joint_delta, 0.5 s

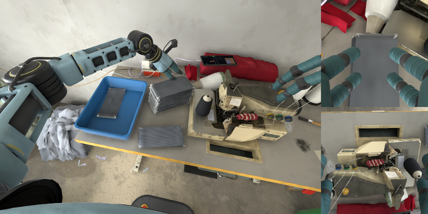R joints 115 64 -85 111 -69 111 142, 398 -268 375, 0 0 -100, 0 100 0, 112, tips 19 -66 131, 19 66 131, -19 66 131, -19 -66 131. L joints 78 31 -81 74 -89 50 -108, 642 54 187, 36 -53 -76, -82 -57 0, 34, tips 19 25 131, 19 -25 131, -19 -25 131, -19 25 131. Torso joints 676. Camera 126 14 617, 58 12 -80, 20 -98 0

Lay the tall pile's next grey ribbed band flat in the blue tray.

R500501500501500500500500 L448468492444503460439501i500500500m500500500r500500500
